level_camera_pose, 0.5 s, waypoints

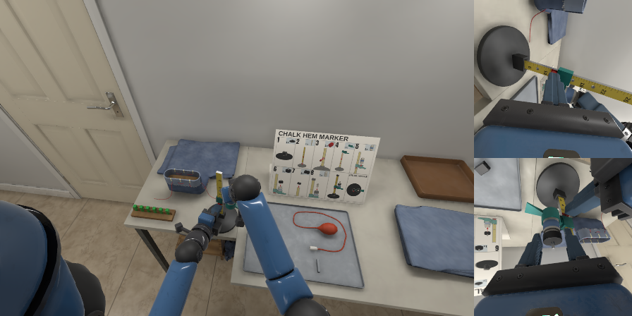R -20 676 459, -19 85 49, -96 -5 -29, 46. L -72 743 447, 30 36 89, 14 -93 33, 0. Base. Camera 1671, 0 72 69, 100 0 0
R495669365481585549404495471046 L482686362530536589514407533000 B500500500

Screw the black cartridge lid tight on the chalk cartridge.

R496668365453584527446497416046 L482686362531534589513406532000
